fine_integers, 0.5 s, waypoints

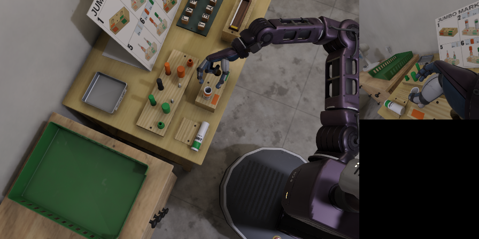R 478 -173 131, -8 87 -49, 100 9 1, 38, tips 13 14 105, 20 65 105, 6 64 105, -8 33 55, -18 33 50. Base. Camera 412 137 920, 13 -21 -97, -91 -41 -3
47758,-17299,13101,-14889,-16438,-8742,3755,1255,1424,10453,2003,6456,10523,572,6421,10538,-832,3333,5477,-1785,3253,4960,0,0,0

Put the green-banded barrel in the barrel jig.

46794,-12150,15618,-17620,-18853,-6201,3795,1269,1395,10480,2001,6500,10521,570,6429,10535,-832,3333,5577,-1769,3290,4986,1,-6,-1
